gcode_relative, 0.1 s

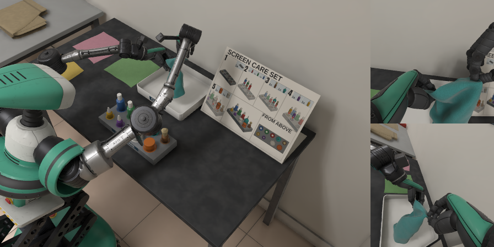R 715 -200 247, 3 7 -100, 71 70 7, 0, tips 15 45 122, 21 57 125, 4 55 124, -13 53 122, -28 55 109. L 738 -136 146, 13 -76 -63, -99 -17 0, 0, tips 16 -46 122, 21 -55 125, 4 -48 124, -13 -47 122, -28 -50 109. Base. Camera -159 -912 1124, 52 41 -75, 62 -78 1

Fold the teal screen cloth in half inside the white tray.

T2 G91 G1 X-0.3 Y0.2 Z-0.3 A0.0 B0.0 C0.0 S0.1
